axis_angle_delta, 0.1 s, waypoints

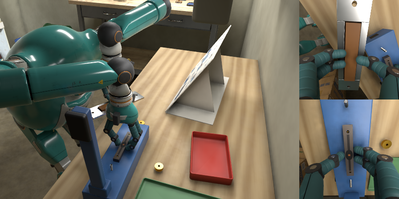R 509 -176 80, 0 1 -100, 96 29 0, 18, tips 0 -18 146, 12 17 147, -12 17 147. L 390 -64 119, 1 1 -100, 96 -28 1, 18, tips 0 22 131, 12 -13 132, -12 -14 131. Base. Camera 859 -596 588, -44 71 -55, 84 54 2

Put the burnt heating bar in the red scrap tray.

right position: 0.0 0.0 -0.2; rotation: 0.01 0.01 1.00 0.5; gripper: 1.3; thumb: 0.0 0.0 -0.1; index: 0.0 -0.5 0.0; middle: 0.0 -0.5 0.0
left position: 0.0 0.0 0.1; rotation: 0.59 0.50 0.63 0.4; gripper: 0.4; thumb: 0.0 -1.1 -0.6; index: 0.0 0.7 -0.3; middle: 0.0 1.0 -0.6
base: 0.0 0.0 0.0
